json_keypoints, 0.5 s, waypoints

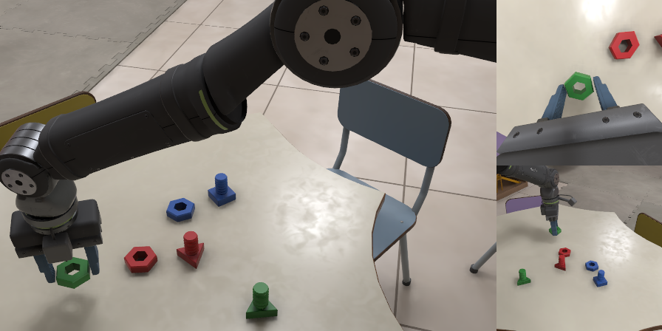R 560 560 580, 12 -3 -99, -26 -97 0, 53. Camera -36 587 1172, 70 -39 -60, -49 -87 -1
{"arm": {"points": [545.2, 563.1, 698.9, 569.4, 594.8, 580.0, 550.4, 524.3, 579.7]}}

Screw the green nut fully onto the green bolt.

{"arm": {"points": [466.5, 483.6, 727.1, 488.9, 510.1, 608.0, 472.4, 449.1, 608.1]}}
